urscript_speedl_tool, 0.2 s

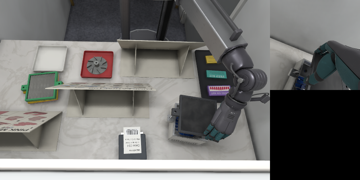R 331 685 147, -3 100 7, -31 5 -95, 84, tips 15 -4 123, 21 94 122, 4 97 123, -13 100 120, -28 89 104. Base. Camera 902, 2 92 40, 100 -3 0

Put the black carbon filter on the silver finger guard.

speedl(in_tool([0.015, 0.002, 0.037, 0.00, 0.00, 0.00]), a=5)
rq_move(64)
set_thumb([0.000, 0.000, 0.000])
set_index([0.000, 0.000, 0.000])
set_middle([0.000, 0.000, 0.000])
set_ring([0.000, 0.000, 0.000])
set_little([0.000, 0.000, 0.000])
set_base([0.000, 0.000, 0.00])
